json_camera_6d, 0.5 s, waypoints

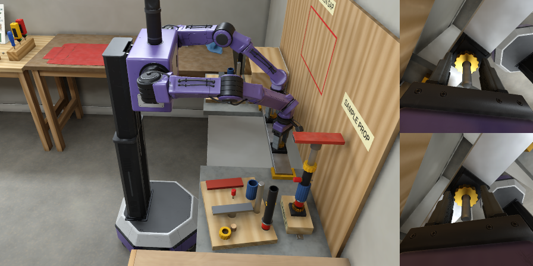R 368 46 1519, -2 80 60, -71 41 -57, 53. L 379 -100 1711, -2 80 60, -91 24 -34, 53. Base. Camera 1808, 1 -80 -60
{"right": {"position": [0.368, 0.046, 1.519], "rotation": [0.701, 0.437, -0.564, -0.713, 0.410, -0.568], "gripper": 0.053}, "left": {"position": [0.379, -0.100, 1.711], "rotation": [0.415, 0.553, -0.723, -0.910, 0.238, -0.341], "gripper": 0.053}, "base": [0.000, 0.000, 0.000]}

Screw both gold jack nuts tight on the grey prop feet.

{"right": {"position": [0.369, 0.046, 1.519], "rotation": [0.738, 0.411, -0.535, -0.675, 0.437, -0.595], "gripper": 0.002}, "left": {"position": [0.379, -0.099, 1.711], "rotation": [0.463, 0.539, -0.704, -0.886, 0.267, -0.379], "gripper": 0.003}, "base": [0.000, 0.000, 0.000]}
